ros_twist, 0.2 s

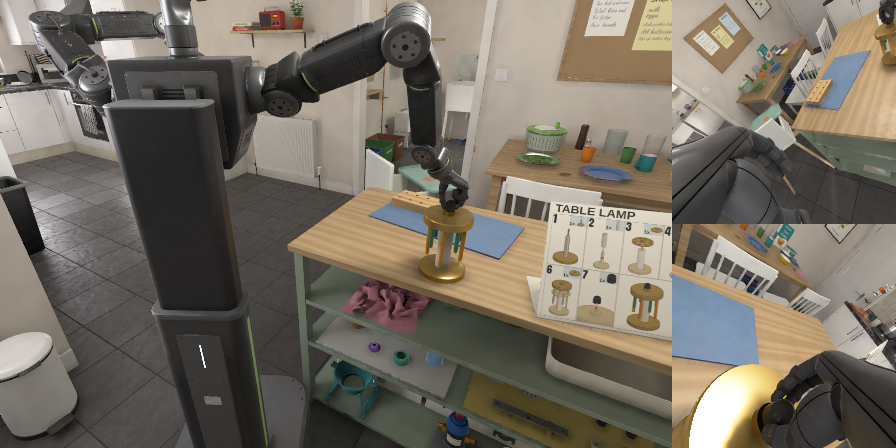R 132 -656 1043, 1 1 -100, 26 -97 -1, 19, tips 13 22 105, 20 54 105, 5 55 105, -8 35 48, -18 34 43. L 481 122 1332, -1 -2 -100, -46 89 -1, 37, tips 12 -14 105, 19 -64 105, 5 -64 105, -8 -34 55, -18 -33 50. Base. Camera -842 -379 1476, 89 4 -45, 4 -100 -1

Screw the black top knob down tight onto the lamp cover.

right_twist: {linear: {x: -0.002, y: 0.000, z: 0.000}, angular: {x: 0.01, y: 0.01, z: -1.87}}
right_gripper: {position: 0.005}
right_thumb: {thumb_x: 0.000, thumb_y: 0.000, thumb_z: 0.000}
right_index: {index_x: 0.000, index_y: 0.000, index_z: 0.000}
right_middle: {middle_x: 0.000, middle_y: 0.000, middle_z: 0.000}
right_ring: {ring_x: 0.000, ring_y: 0.000, ring_z: 0.000}
right_little: {little_x: 0.000, little_y: 0.000, little_z: 0.000}
left_twist: {linear: {x: 0.000, y: 0.000, z: 0.000}, angular: {x: 0.00, y: 0.00, z: 0.00}}
left_gripper: {position: 0.037}
left_thumb: {thumb_x: 0.000, thumb_y: 0.000, thumb_z: 0.000}
left_index: {index_x: 0.000, index_y: 0.000, index_z: 0.000}
left_middle: {middle_x: 0.000, middle_y: 0.000, middle_z: 0.000}
left_ring: {ring_x: 0.000, ring_y: 0.000, ring_z: 0.000}
left_little: {little_x: 0.000, little_y: 0.000, little_z: 0.000}
cmd_vel: {linear: {x: 0.000, y: 0.000}, angular: {z: 0.00}}
